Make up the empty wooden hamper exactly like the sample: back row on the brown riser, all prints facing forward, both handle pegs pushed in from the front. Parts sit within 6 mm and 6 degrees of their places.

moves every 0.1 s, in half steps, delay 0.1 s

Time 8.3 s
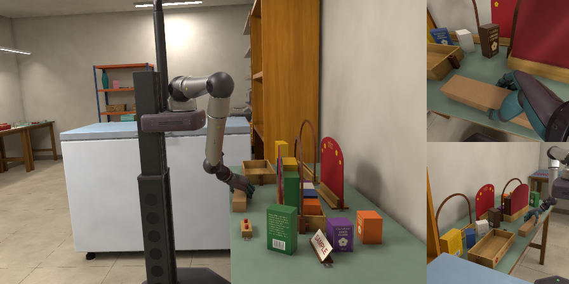C510 R527619593506582557599500489054t515511625i521580625m504581625r488580622l473590609e507497534

Rt500514499i500493500m500496500r500498500
Ri500492500m500496500
hold
Rr500497499
Rm500498500
Rt500512499
Ri500494500r500498500
hold
R497502501t500511499i500494499
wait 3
R500466504
R502432514
R515410543
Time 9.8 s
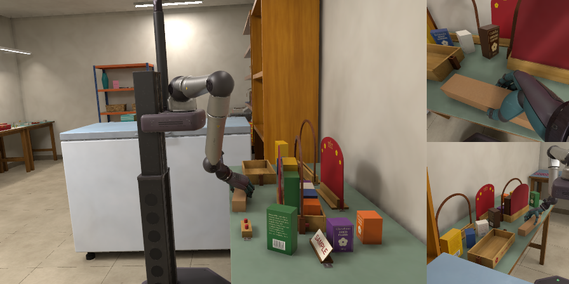C510 R527614594506582557599500489054t516511625i521580625m504580625r487579622l472590609e507492534

R524414574500498500500
R533424598500496500500
R537434609
R538446614500496500500
R539458618
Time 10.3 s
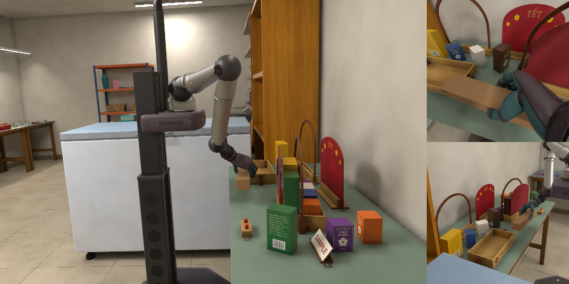C510 R534597614505582557600500491054t516511625i521580625m504580625r487579622l472590609e518481544

R539472621501496498500
R540482624501496498500
R540492624501496498500
R540496624500496500500
R540502624
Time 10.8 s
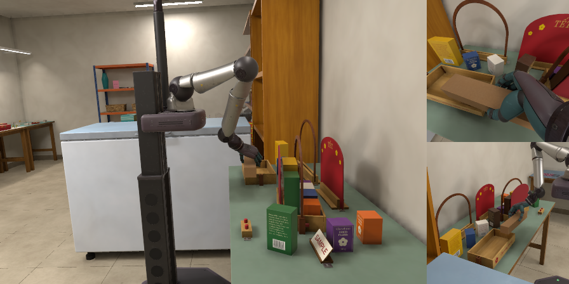C510 R544594642503582557600500494054t516511625i521580625m504580625r487579622l472590609e535483563

R540506624500496500500
R540510624e550524599
R541514622
R540520619501498498500
R539524617501496498500
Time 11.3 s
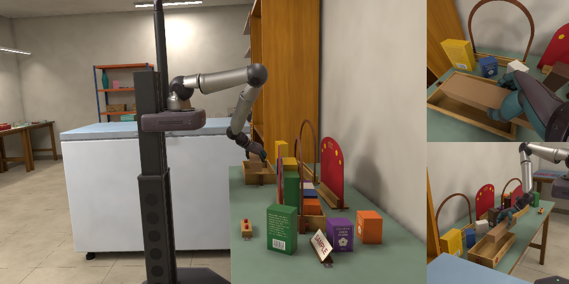C510 R554597670502582557600500497054t516511625i521580625m504580625r487579622l472590609e547489587

R535524603
R528520585
R517512553
Rt499511499m500498499l501500500
R499500502500500500500
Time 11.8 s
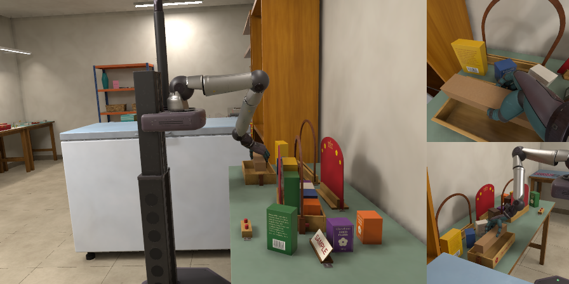C510 R559601688501582557600500498054t516511625i521580625m504580625r487579622l472590609e550494602

hold
hold
R498498499t499512499
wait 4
R498496495
hold
hold
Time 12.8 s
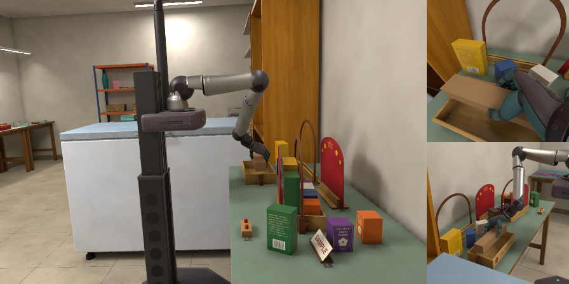C510 R559601687501582557600500498054t515511625i521579625m504580625r487579622l473590609e549494602

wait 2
R499500497498498499500
R502502496497496501500
R502508496497496501500
R501514498t500512499r501498500l499500500
R499526497
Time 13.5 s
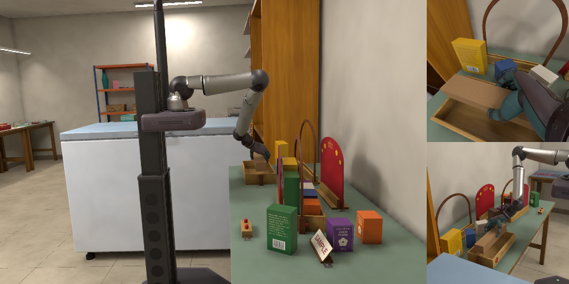C510 R560602687500583556600500500054t515511625i521579625m504580625r487579622l473590609e550494602

R496540498
R496554498
R498560499
R499554497
R497540496
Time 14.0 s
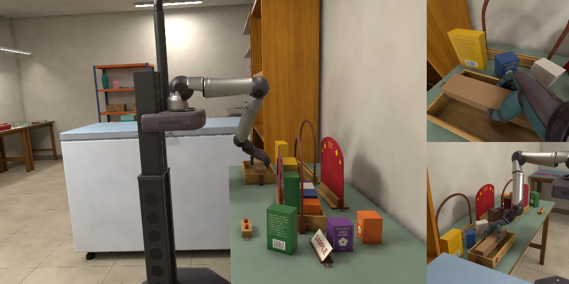C510 R560613687499583556600501500054t515511625i521579625m504580625r488579622l472589609e549504604

R497522496
hold
hold
hold
hold
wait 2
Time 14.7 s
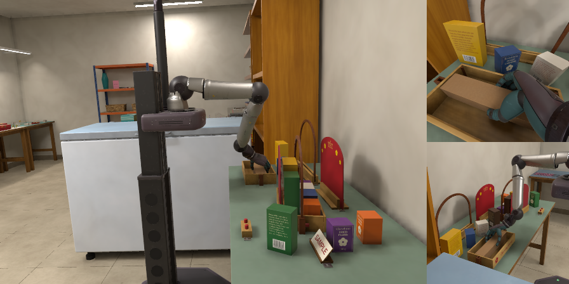C510 R560617687500583556600500500054t516511625i521580625m504580625r488579622l473590609e549507604

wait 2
Rt499506500i500497500m500499500r500499500l500501500
R498500499t501500500i500499500m500499500r500499500l500500501
Rt500498500i500502500m500502500r500502500l500502499
Rt500496500i500504500m500505500r500505500l500504499
Rt500496500i500505500m500505500r500506500l500504499
Rm500504500r500504500
Rt500499500i500503500r500504500l499503499
Rt499501500i500502500m500502500l499500500
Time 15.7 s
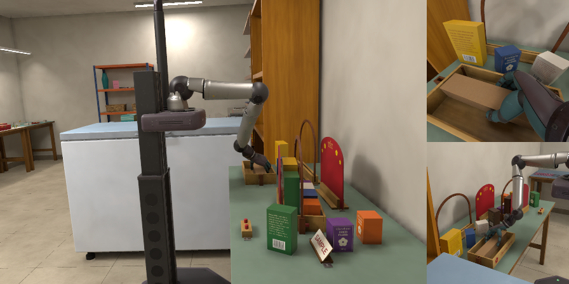C510 R560617687499583556600501500064t516506625i521585625m504585625r488585622l473592608e549507604

Rl500497501
Rl500496501
hold
hold
R496494498500500487500e498514499
R494490499499500475500r499500500
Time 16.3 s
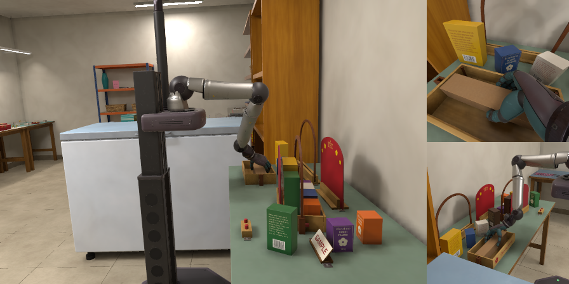C510 R560617687501583556600498500065t515507625i521586625m504587625r488587622l472589609e549507604

R489488499499500466500
R489486499499500466500
R489486499501500465500
R490486497501500465500
R490488497501500465500
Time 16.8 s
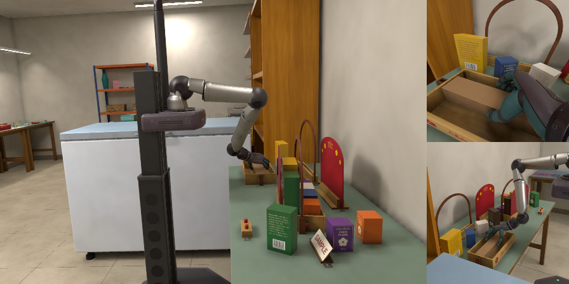C510 R559614687523580555596472500065t515507625i521586625m504587625r487587622l472589609e548514608

R492490498500500467500
R498494499499500475500
R509496500499500484500
R513496500500500491500
R517496497501500494500
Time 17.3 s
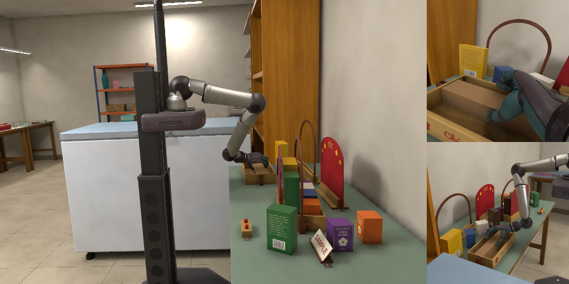C510 R560613687537575555590456501065t515507625i521586625m504587625r487587622l472589609e547519611

R517496497501500494500
R517496497499500493500
R514496498500500491500
R514496498
R510498498500500496500
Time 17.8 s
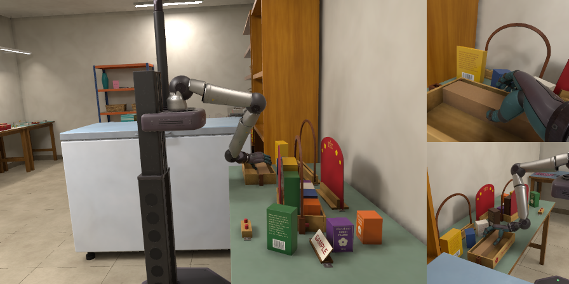C510 R564612687540573555587451501065t515507625i521586625m504587625r487587622l472589609e547519612

hold
hold
hold
R498470499
R501444498501496503500t500494499i500507500m500506500r500506500l500503499
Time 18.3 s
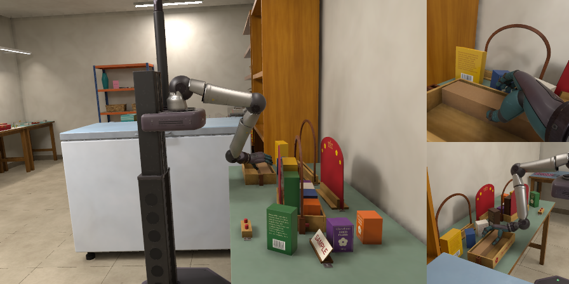C510 R565611687541573555587450501065t515507625i521586625m504587625r487587622l472589609e547518612

R510430498500488509500t500492499i500509500m500509500r500509500l500505498
R521436497501478516500t500493500
R538448498501472521500
R550460497500468522500e501410456
R559472497498466523500e497422456
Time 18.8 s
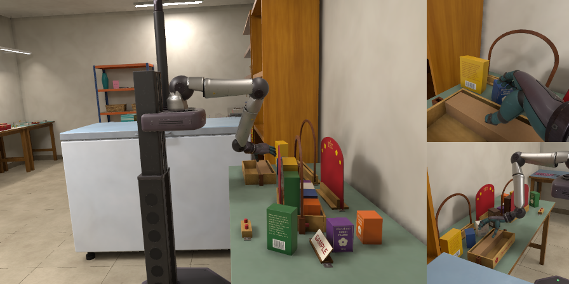C510 R571598687523576560591461515082t515499624i521595625m504596625r487596622l472594607e550498604

R559480497495464524500e494440457
R561488498492464525500e493464459
R558492499493466523500e492492447
R549496499493472519500e492520443
R533500500494476517500e490544438
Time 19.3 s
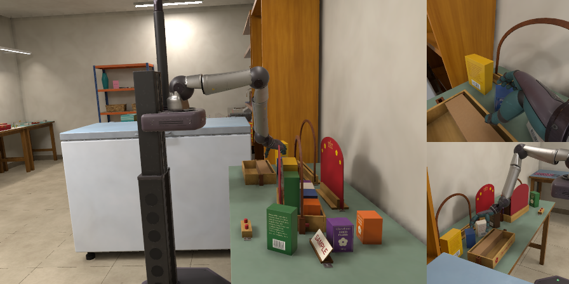C510 R583596688492580559589479541082t515499624i521595625m504596625r487596622l472594607e548491594

R508506515495476515500
R520500505495482511500e449672380
R544496488493490505500e434694388
R559490475493492505500
R548492483494486508500
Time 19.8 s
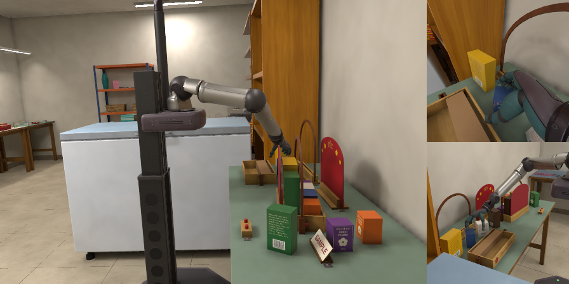C510 R591596687478582553584489552082t515499624i521595625m504596625r487596622l472594607e539521574

R531498500495482511500
R537498502495480511500
R545498504492478512500
R539498501493482510500
hold
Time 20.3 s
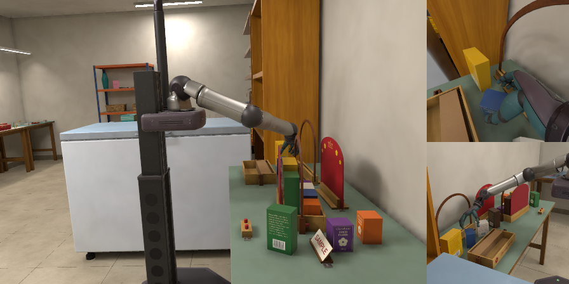C510 R600596687463582544576499565082t515499624i521595625m504596625r487596622l472594607e539531584

hold
hold
hold
R498498499
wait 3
Re504492502
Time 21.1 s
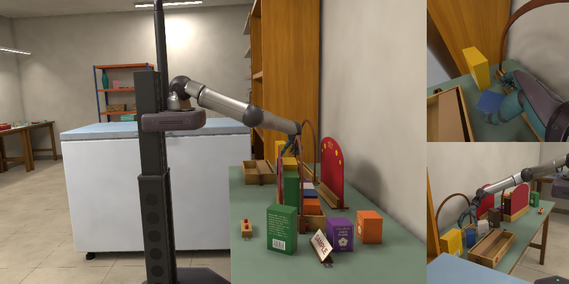C510 R600596687462582543575500566082t515499624i521595625m504596625r487596622l472594607e540531585

Re508482502
R496502500t500505500i500494500m500494500r500496500l500497502e512476503
R492522503e508490511
R489544508r500496500
R488558512t500503500i500498500r500497500
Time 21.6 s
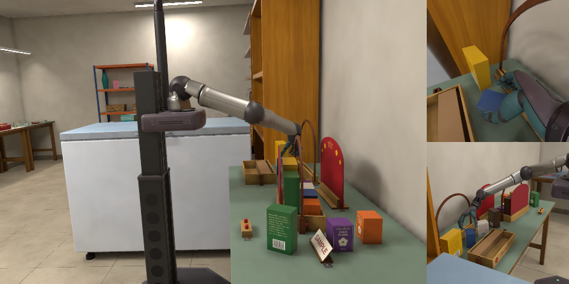C510 R599600688462582543575500566072t515503625i521590625m504590625r487592622l472592608e541528586

R488558512t500508500i500495500m500498500
R490540506t500501500i499500500m500499500
Ri500501500
R497502496500500500500
Rt500504500i500495500m500495501r500495500l500495501
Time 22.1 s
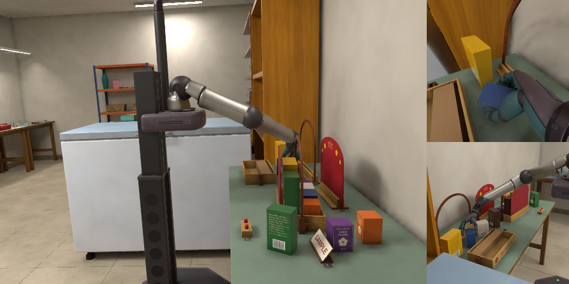C510 R598608689462582543575500566068t515505625i521589625m504589625r487590622l472591609e540533590

Rt500504500r500489500
R498498499t500504500i500494500m500495500r500495500l500495500
Rt500504500i500495500m500495500r500495500l500496500
Rt500504500m500495500r500500499l500496500
Rt500504500i500499500
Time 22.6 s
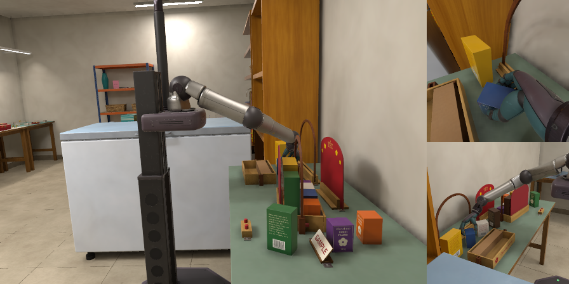C510 R598608689462582543575500566056t515510625i521581625m504581626r487582621l473582609e540533590

Rt500502500i500499500m500500499r500499500l500495500
Rt500507500i500496500m500499500
Rt500512499i500494500m500498499
Rt500513499i500493500m500497500r500498500l500501500
Rt500514498i500493499m500496499l500501500
Ri500492499m500495499
